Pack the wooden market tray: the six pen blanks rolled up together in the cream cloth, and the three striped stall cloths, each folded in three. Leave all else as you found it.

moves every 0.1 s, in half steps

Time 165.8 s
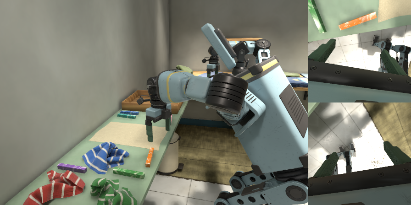C519 R601595637500600500562500578110e677538627 L501606457499600500563500578110e548544396

hold
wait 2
R500502500e500494502 L500502500e498494498
Re498488502 Le496490499
Re498486502 Le494488499
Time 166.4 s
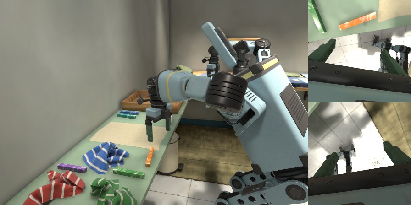C519 R601595637500600500563500578110e677536628 L501606457499600500563500578110e547543396

Re498484502 Le493486497
Re498480502 Le493484497
Re498478502 Le491482498
R500502500e497476505 Le489480498
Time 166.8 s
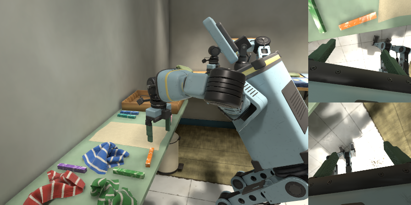C519 R601595637500600500563500578110e677532628 L501606457499600500563500578110e546540395

Re497474505 Le489478498
Re495472505 Le487478499
R500502500e495470505 Le487476497
Re493468504 L500502500e485476497
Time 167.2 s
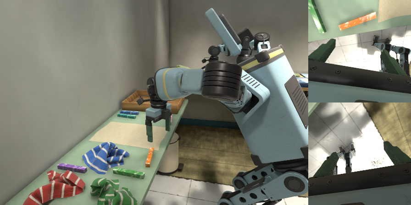C519 R601595637500600500562499578110e676526629 L501606457499600500562500578110e543535395

Re493466504 Le485478497
Re493466504 Le485478497
Re491466504 Le485480497
Re488466502 L502500500e485482497
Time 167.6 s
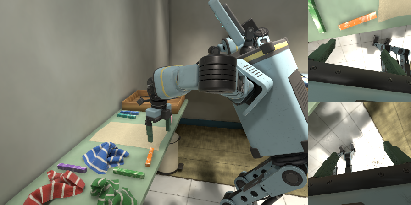C519 R601596637501600500562499578110e674518630 L501607457499600500562500578110e540530394

Re488464502 Le485484497
R500500498e486464501 Le485486497
Re486466501 Le485490497
R500500500e486466501 L500500500e487492497
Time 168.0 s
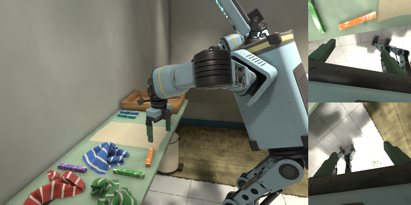C519 R601596637501600500562499578110e671510630 L501607457500600500563500578110e536527393

Re485464499 Le487494495
Re485468497 Le489498496
Re487474497 L500498500e493500495
R500500498e489480498 Le495502497
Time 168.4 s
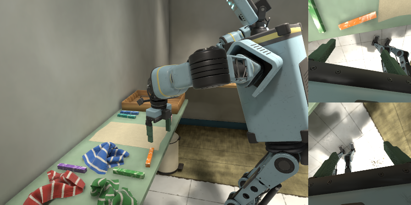C519 R601596637501600500562499578110e668504630 L501607457500600500562500578110e534526392

Re493482495 Le497500497
R500498500e493486495 Le498502498
Re497490497 L500498500e500500498
R500494500e499490496 Le500500498
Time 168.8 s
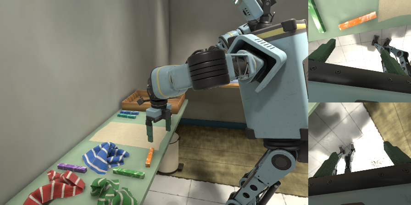C519 R600595637500600501562499578110e666500629 L501607457500600500562500578110e534527392

R502498500e502492498
hold
hold
hold
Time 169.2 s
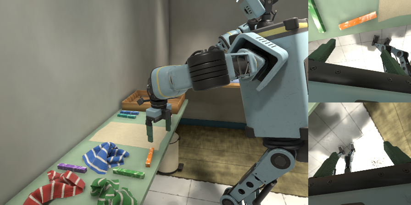C519 R601595637501600501562499578110e666500629 L501607457500600500562500578110e533527392

hold
hold
B502501502
B508506507
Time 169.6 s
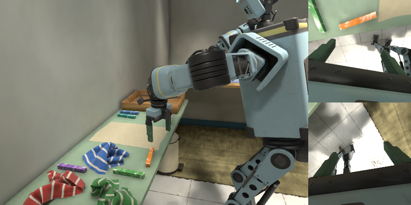C519 R600595637500600501562499579110e665500629 L501606457499600500562500578110e533527391

B516512515
B525518524
B533524531
L496502501 B539529536
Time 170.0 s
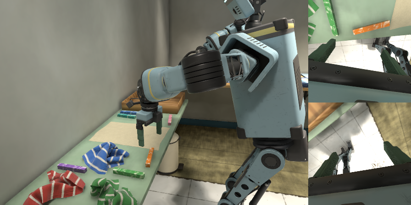C519 R574595635500600501555499583110e644500631 L489606447499600500556500583110e528527385

B543532540
B546535544
B547536546
B547536546
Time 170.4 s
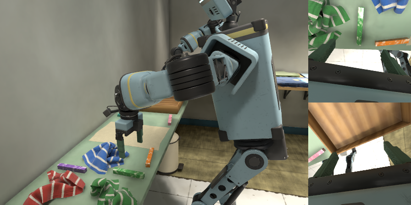C519 R530595625500600501544499590110e601499632 L472606428499600500544500590110e519527373

B546535545
B544534542
B539530538
B534525532
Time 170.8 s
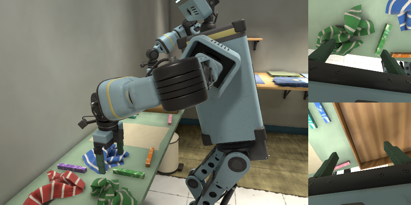C519 R491595611501600501532499595110e560499626 L458607408500600500532500595110e512527359

B527520526
B519514518
B511508511
hold
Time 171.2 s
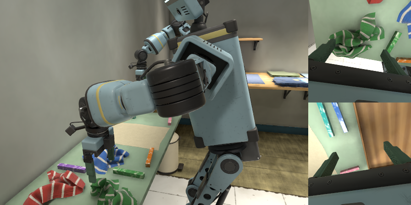C519 R476595605501600501527499596110e541499622 L454607400500600500527500596110e510527353

hold
hold
hold
hold
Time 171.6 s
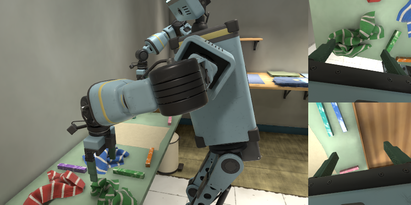C519 R478595605500600501527499596110e541499622 L455606401499600500528500596110e510527353

hold
hold
hold
Re503508505
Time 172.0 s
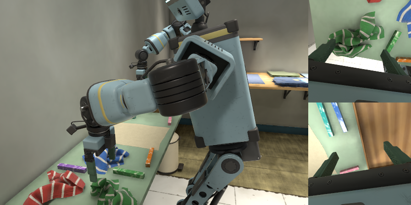C519 R477595605500600501527499596110e541499622 L454606401499600500528500596110e510527353

Re510526516
Re513540524
Re516544525
Re515544521 Le500496500
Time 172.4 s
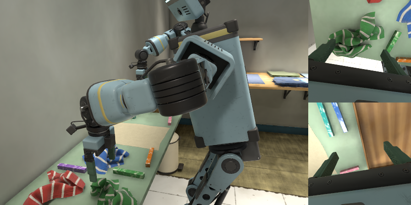C519 R477595605500600501527499596110e543507627 L454606401500600500528500596110e510527353

Re512548520
R498496500e514544517
R500502502e509542514
Re506538511
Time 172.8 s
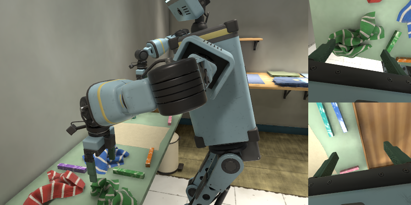C519 R477595605501600501527499596110e546516631 L454607401500600500528500596110e509526353

Re508540510
Re508538509
R500500502e506538507
Re508534507
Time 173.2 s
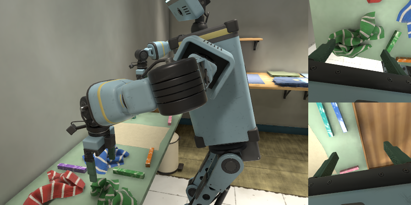C519 R477595605501600500527499596110e548525633 L454606401499600500528500596110e510526353

Re503526503
hold
hold
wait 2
R500500502
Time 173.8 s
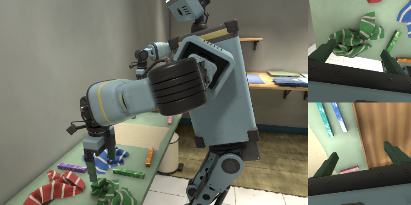C519 R477595605501600500527499596110e548528633 L454606401499600500528500596110e510526353

R503498505502500502500
R506496511504500501500
R512496516504498499500
R514496519503498497500e515488503
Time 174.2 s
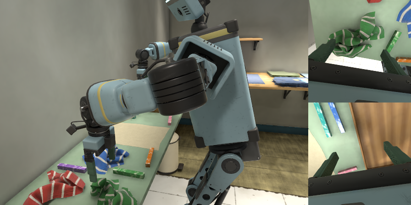C519 R479594607500600503527497596110e550528633 L454606401499600500528500596110e510526353

R518494525505498497500e517486503
R520492528506496499500e521488504
R525492531508496498500e523488503
R528490535507496496500e528490504
